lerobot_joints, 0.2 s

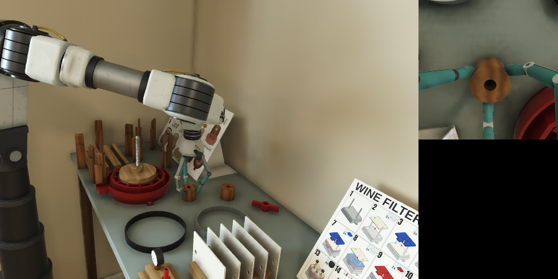R joints 73 60 -97 93 -100 69 93, 478 -300 34, 0 0 -100, -54 84 1, 44, tips 0 -27 198, 26 16 199, -25 14 199. Torso joints 491. Base. Camera -320 -1073 674, 70 61 -37, 67 -74 6
{"j1.pos": 73.1, "j2.pos": 59.7, "j3.pos": -97.5, "j4.pos": 93.3, "j5.pos": -100.4, "j6.pos": 68.7, "j7.pos": 93.3, "grip.pos": 25, "thumb_x.pos": 0.0, "thumb_y.pos": -26.9, "thumb_z.pos": 198.1, "index_x.pos": 25.7, "index_y.pos": 15.7, "index_z.pos": 199.3, "middle_x.pos": -25.0, "middle_y.pos": 14.2, "middle_z.pos": 198.7, "t1.pos": 491.3, "forward.pos": 0.0, "left.pos": 0.0, "turn_left.pos": 0.0}

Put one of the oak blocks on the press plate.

{"j1.pos": 74.0, "j2.pos": 60.2, "j3.pos": -97.1, "j4.pos": 94.3, "j5.pos": -100.1, "j6.pos": 69.9, "j7.pos": 93.6, "grip.pos": 17, "thumb_x.pos": 0.0, "thumb_y.pos": -2.0, "thumb_z.pos": 190.4, "index_x.pos": -8.8, "index_y.pos": -5.5, "index_z.pos": 185.6, "middle_x.pos": 7.6, "middle_y.pos": -4.5, "middle_z.pos": 185.9, "t1.pos": 491.3, "forward.pos": 0.0, "left.pos": 0.0, "turn_left.pos": 0.0}
